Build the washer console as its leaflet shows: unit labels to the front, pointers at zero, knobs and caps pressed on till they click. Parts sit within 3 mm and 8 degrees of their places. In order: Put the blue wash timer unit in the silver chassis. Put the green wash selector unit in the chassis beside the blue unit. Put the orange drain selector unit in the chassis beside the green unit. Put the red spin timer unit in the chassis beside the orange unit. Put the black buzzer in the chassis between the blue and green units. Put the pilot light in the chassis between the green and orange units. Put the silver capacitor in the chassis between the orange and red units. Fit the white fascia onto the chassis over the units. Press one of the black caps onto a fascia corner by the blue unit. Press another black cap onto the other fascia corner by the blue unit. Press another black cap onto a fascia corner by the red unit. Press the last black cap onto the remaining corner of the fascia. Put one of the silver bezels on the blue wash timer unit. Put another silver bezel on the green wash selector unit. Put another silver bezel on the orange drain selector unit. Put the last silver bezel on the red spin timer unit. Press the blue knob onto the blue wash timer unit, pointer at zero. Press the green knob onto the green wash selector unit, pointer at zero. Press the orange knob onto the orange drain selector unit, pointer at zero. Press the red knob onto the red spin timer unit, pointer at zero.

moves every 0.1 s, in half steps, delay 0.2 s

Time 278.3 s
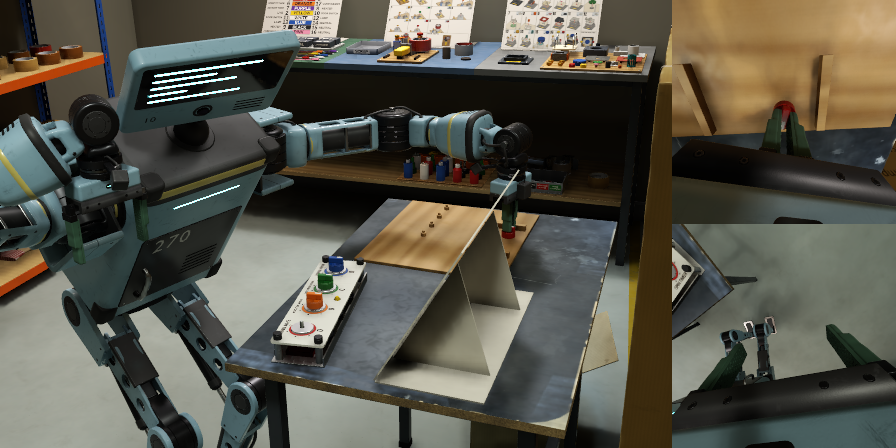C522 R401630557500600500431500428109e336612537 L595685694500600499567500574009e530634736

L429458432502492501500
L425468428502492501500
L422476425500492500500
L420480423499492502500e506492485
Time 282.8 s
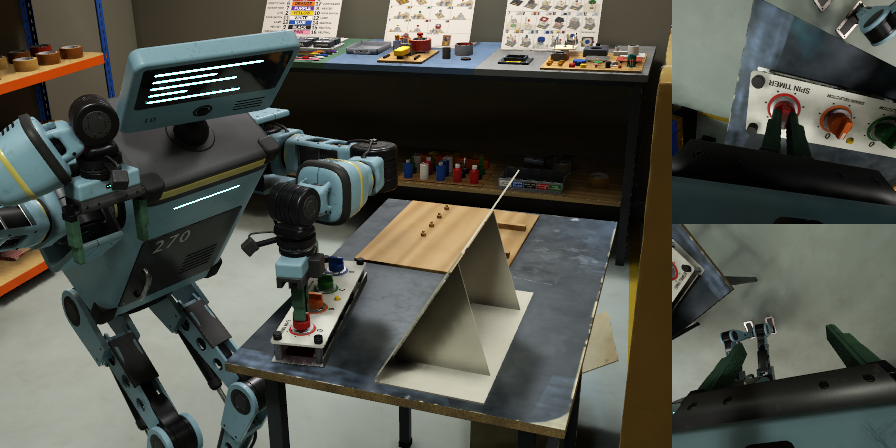C522 R401630557500600500431500428109e336612537 L475676578500600500527500596009e513628645

L501518498
L500520500
L500520500
L500518500
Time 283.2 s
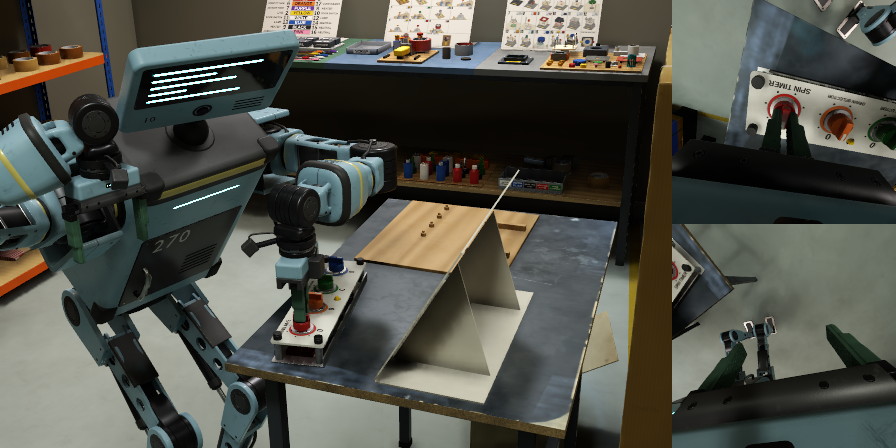C522 R401630557500600499431500428109e336612537 L475677578500600500527500596009e513628645

L500512500
L500508500
L500502500
L500498500
L500494500
hold
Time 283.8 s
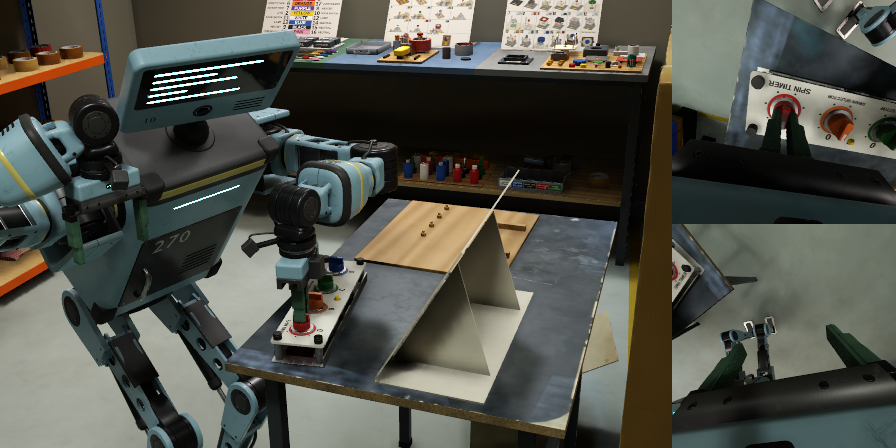C522 R401630557500600500431500428109e336612537 L475677578500600500527500596009e513628645

hold
hold
L501502498
L501504498500498500510
L500502500500498500509
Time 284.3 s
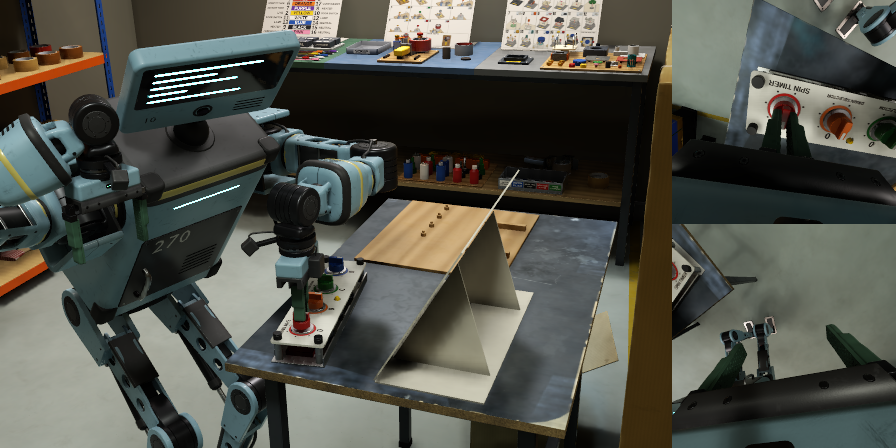C522 R401630557500600500431500428109e336612537 L475676578500600500527500596009e513628645

L500502500500500500500
hold
L500498500
L500484504
L502466507
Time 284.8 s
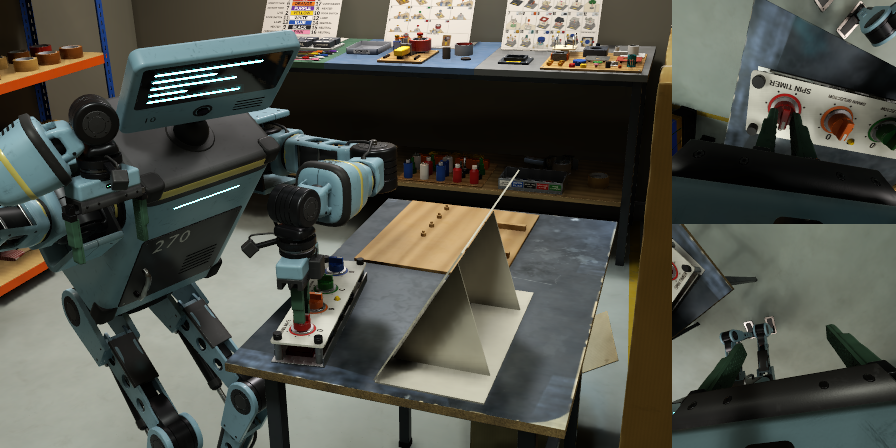C522 R401630557500600499431500428109e336612537 L475677578500600500526500597018e513628645

L505440515
L509422523500500500540
L509414527500500500540
Re500500500 L508414529502500501540e506438524
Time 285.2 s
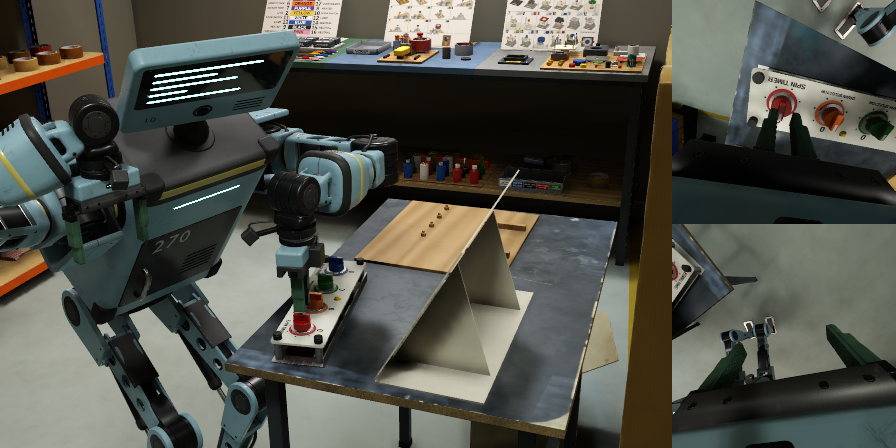C522 R401630557500600500431500428109e336612537 L475669580500600500526500597018e514625646

L509420527502500501540e505428532
L508430524500500500540
L506450519500500500540
L504472512500500500528
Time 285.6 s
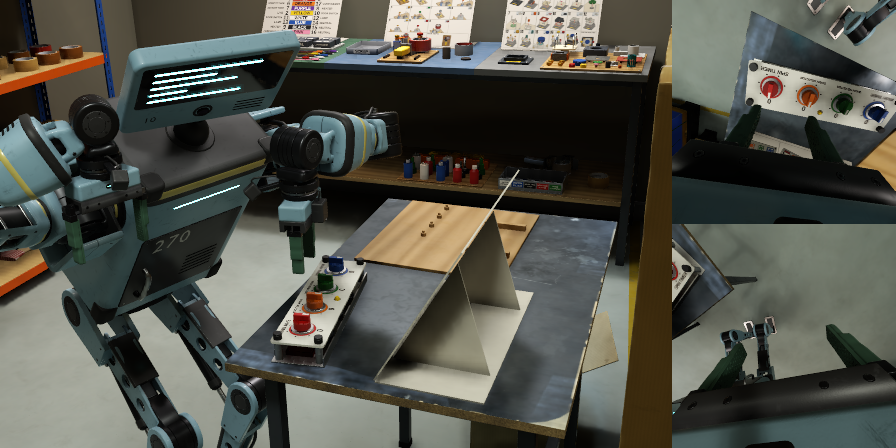C522 R401630557500600500431500428109e336612537 L477651586500600500526500596068e515612651

L502488505
hold
hold
hold
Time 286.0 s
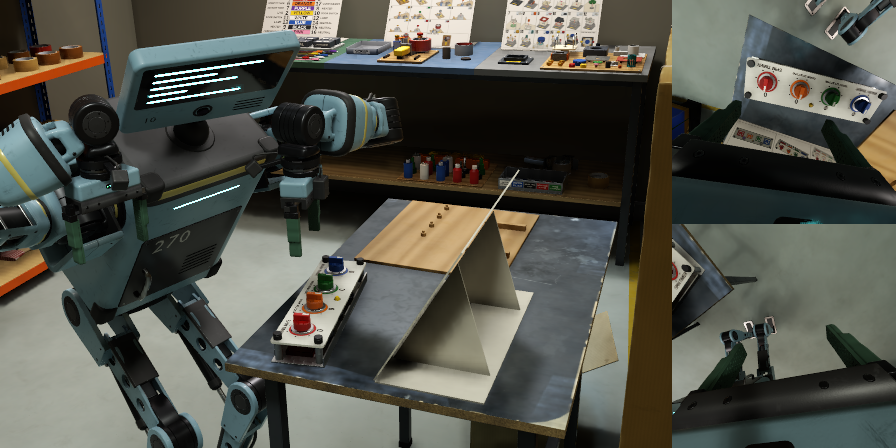C522 R401630557500600500431500428109e336612537 L478644589500600499526501596110e516607654

hold
hold
hold
hold
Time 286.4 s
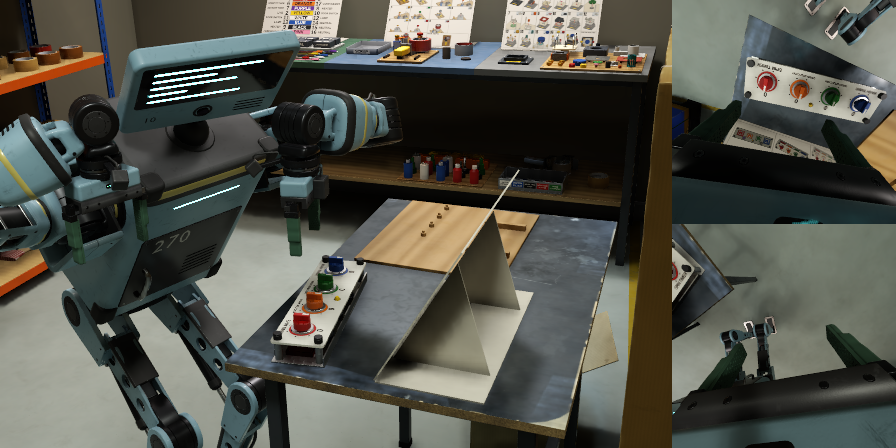C522 R401630557500600500431500428109e336612537 L478644589500600499526501597110e516607654

hold
hold
hold
hold
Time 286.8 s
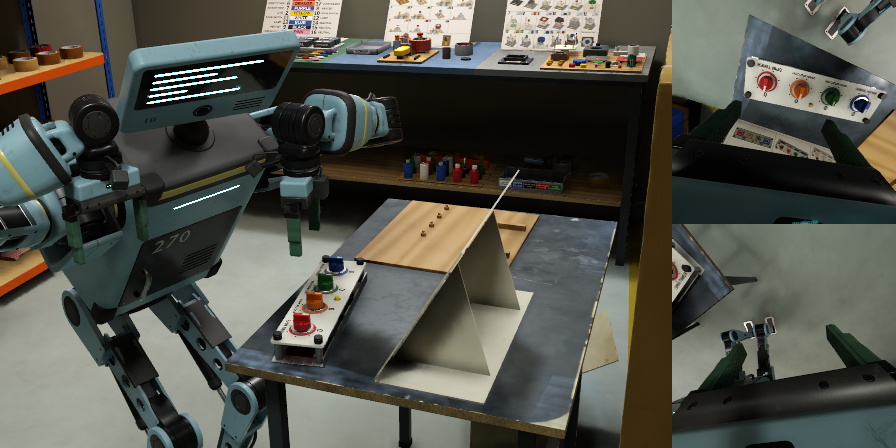C522 R401630557500600500431500428109e336612537 L478644589500600499526501597110e516607654

done
